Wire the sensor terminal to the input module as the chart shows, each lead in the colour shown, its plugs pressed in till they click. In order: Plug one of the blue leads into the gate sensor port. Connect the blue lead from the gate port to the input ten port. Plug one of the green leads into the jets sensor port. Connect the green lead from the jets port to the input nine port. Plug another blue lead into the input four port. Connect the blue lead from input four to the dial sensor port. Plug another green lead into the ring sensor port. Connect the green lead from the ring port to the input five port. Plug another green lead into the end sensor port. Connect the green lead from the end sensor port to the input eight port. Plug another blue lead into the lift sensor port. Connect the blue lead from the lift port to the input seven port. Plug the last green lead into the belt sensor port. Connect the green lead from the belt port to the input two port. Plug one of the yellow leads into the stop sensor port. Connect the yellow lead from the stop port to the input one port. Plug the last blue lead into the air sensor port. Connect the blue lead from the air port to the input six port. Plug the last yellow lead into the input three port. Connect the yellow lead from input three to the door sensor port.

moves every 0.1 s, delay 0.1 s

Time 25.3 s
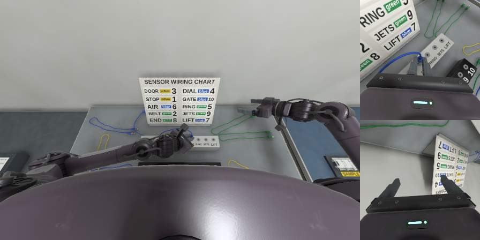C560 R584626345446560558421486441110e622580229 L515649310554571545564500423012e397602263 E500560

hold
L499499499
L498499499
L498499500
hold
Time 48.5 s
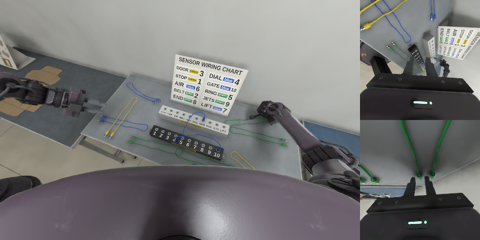C560 R654673347570571506492500600024e609592264 L410616333565573522554435554029e368547242 E500560

R500503499
R500502499
hold
hold
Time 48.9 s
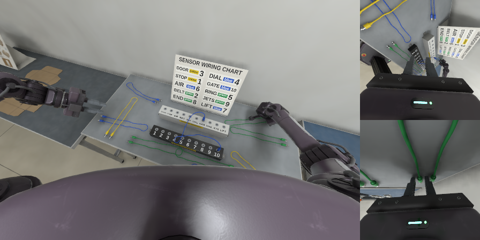C560 R655674347570571506492500600024e609593265 L410616333565572522554435554029e368547242 E500560

R500499499500500500476
hold
hold
hold
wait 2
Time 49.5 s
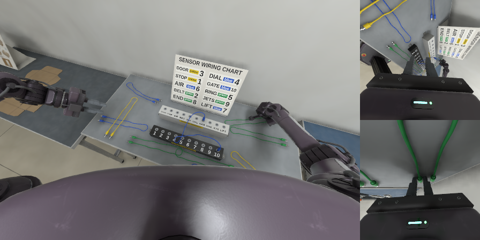C560 R655674347570571506492500600013e608593265 L410616333565572522554435554029e368547242 E500560

hold
hold
R500484497499499500500e506494497
R499468495498497501500e513490490
R499463491493490502500
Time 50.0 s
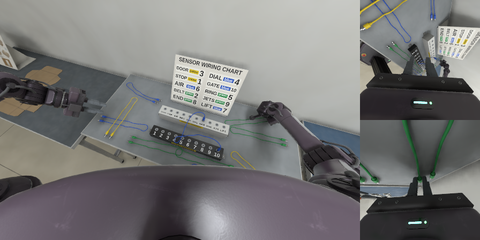C560 R654668347570571507489501599012e612591262 L410616333565572522554435554029e368547242 E500560

R498466488488482502500
R497473489486479502500
R496480490485478502500
R495485491486478502500
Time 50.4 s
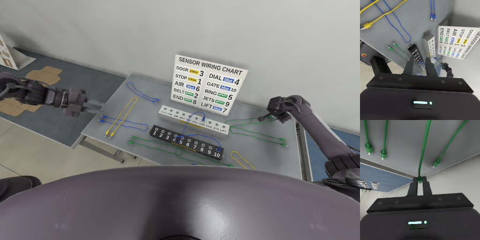C560 R652656343565575513460519590012e618585256 L410616333565572522554435554029e368548243 E500560

R494487492486478502500
R492488492487477502500
R491489493488476501500
R491491492488476500500
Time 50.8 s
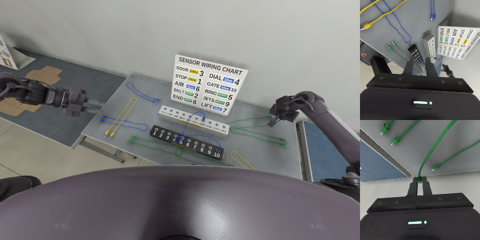C560 R649651340557580519432534565012e623577251 L410616333565572522554435554029e368548242 E500560

R491492493488477500500
R490492494489477500500
R490493494490476500500
R489494494490475499500
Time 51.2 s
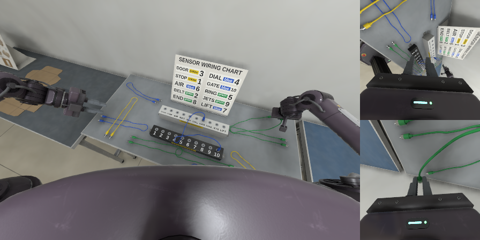C560 R645648338551583524416542534012e626572249 L410616333565572522554435554029e368548243 E500560

R488493494491475499500
R488494494492476498500
R488495494492476498500
R487495495492475498500
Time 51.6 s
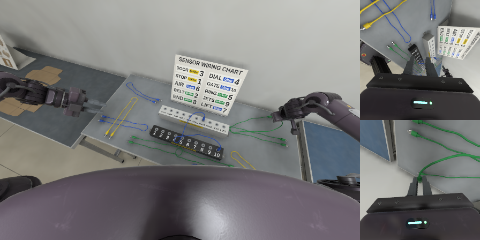C560 R639646335541586531412546489012e629560244 L410616333565572522554435554029e368548243 E500560

R486495496493475497500
R486495496494475497500
R486496495494475497500
R485496495495475496500
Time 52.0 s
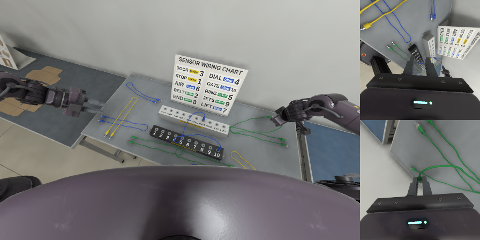C560 R633644334532588536426547452012e630551242 L410616333565572522554435554029e368548243 E500560

R484496496496474495500
R484496496496474495500
R484497496496475495500
R483497496497475495500
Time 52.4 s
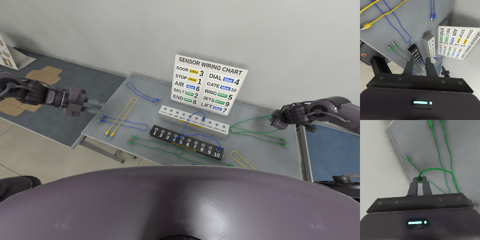C560 R627642333525588541451548427012e630545241 L410616333565573522554435554029e368548243 E500560

R483498496498474495500
R482497497498474494500
R482497497499475494500
R481498497499475494500
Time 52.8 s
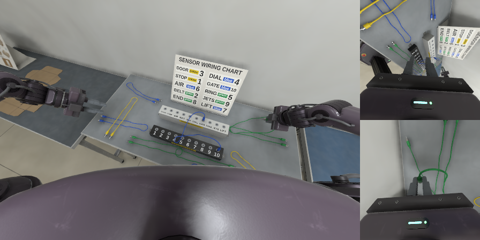C560 R619642332515588546487548413012e630539240 L410616333565573522554435554029e368548243 E500560

R481499497500475494500
R481498498501475493500
R479498498501474493500
R479499497502475492500
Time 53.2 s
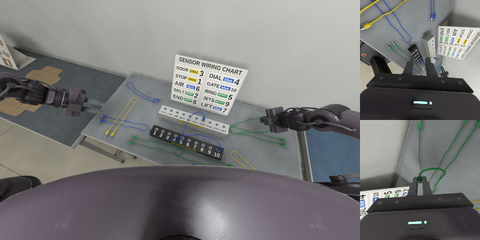C560 R610641331506587550526547416012e629535240 L410616333565573522554435554029e368548243 E500560

R479499497503475492500
R478499498503475492500
R477499499503475492500
R477500499504476492500
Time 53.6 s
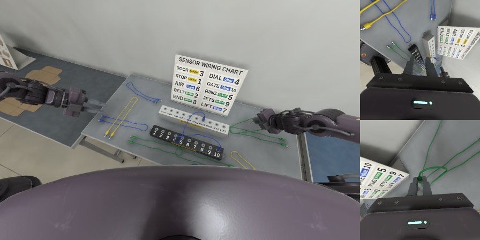C560 R600641331496584553562544435012e629534241 L410616333565572522554435554029e368548243 E500560

R477500499505476492500
R475501499506476492500
R475501499507476491500
R474500499507476491500
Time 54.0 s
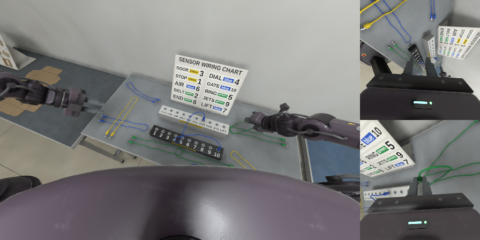C560 R589642331487581557586538466012e630536241 L410616333565572522554435554029e368548243 E500560

R473501499507476491500
R473502500508477490500
R472502501509477490500
R470503501509477490500
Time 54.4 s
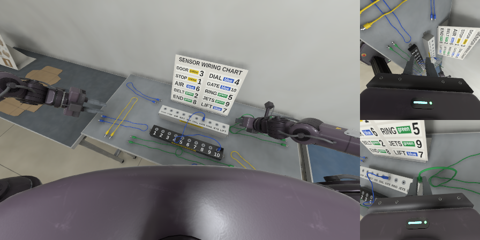C560 R577642331477577559597526503012e630541242 L410616333565572522554435554029e368548243 E500560

R469503501510478490500
R467505501510478490500
R466507501510480491500
R471509502508485493500
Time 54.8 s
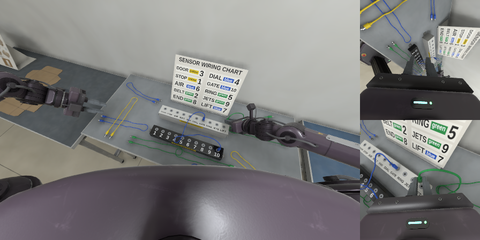C560 R561645333467572561591506542012e630559241 L410616333565573522554435554029e368548243 E500560

R478511501505491496500
R488508500502496498500
hold
hold
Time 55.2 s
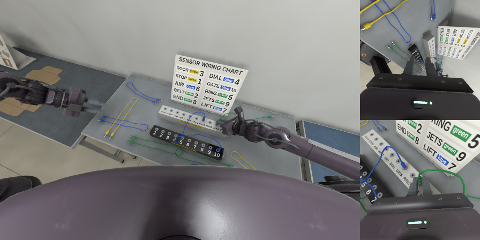C560 R554648333465571562587500549012e628568240 L411616333565572522554435554029e368548243 E500560

hold
hold
R500499499
R500502499
R501507499
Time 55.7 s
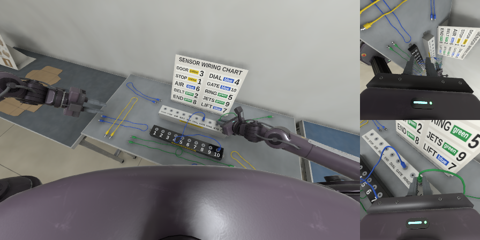C560 R554649333465571562587500549012e628568240 L411616333565572522554435554029e368548243 E500560

R502509499
R502508499
R501506498
R500506498
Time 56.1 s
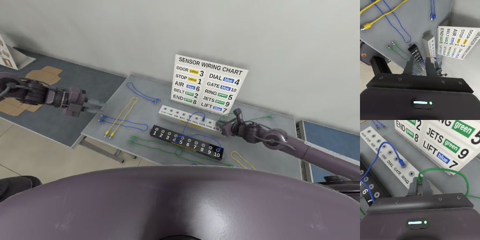C560 R555652333465571562587500549012e627570240 L410616333565572522554435554029e368548243 E500560

R501509498
R501510498
R502512497
R502513497
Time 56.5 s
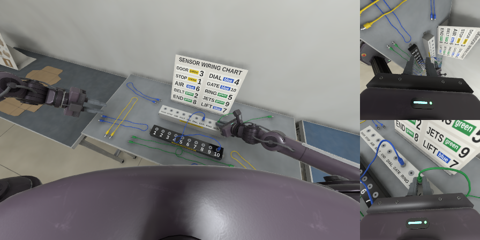C560 R555654334465569563587500549012e627572240 L411616334565572522554435554029e368548244 E500560

R502512496
R502511496
R502509496
R501504498
